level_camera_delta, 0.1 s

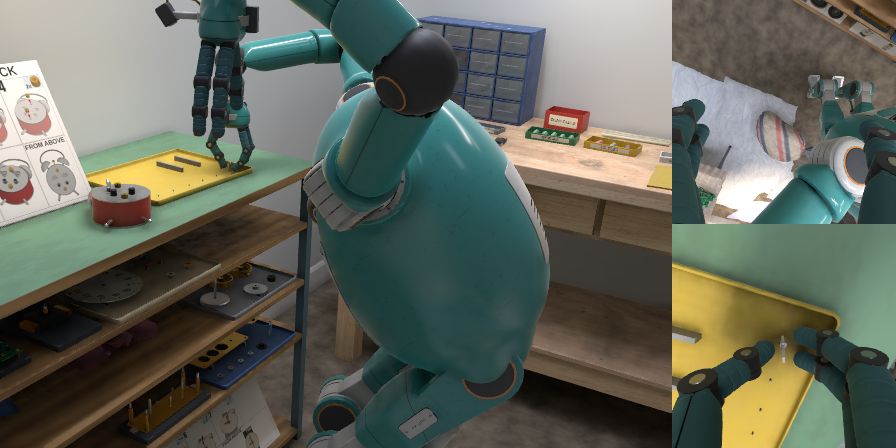R -216 534 1764, 0 100 1, 98 0 -21, 15, tips 0 -17 145, 12 16 147, -12 16 147. L -130 231 991, 0 100 0, 11 0 99, 126, tips 0 75 145, 12 -74 147, -12 -74 147. Base. Camera 559, 2 36 93, 100 -6 0

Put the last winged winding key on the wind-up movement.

R500500500500500500495t500504500i500495500m500495500 L500500500 B500500500
